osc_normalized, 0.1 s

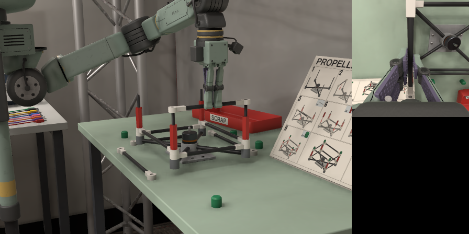R 519 -478 175, 0 0 -100, 23 97 0, 9. Base. Camera -239 -1395 389, 57 80 -21, 81 -58 -3

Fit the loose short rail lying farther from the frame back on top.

[-0.001, 0.001, -0.005, 0.000, 0.000, 0.000, 1.00, 0.000, 0.000, 0.000]
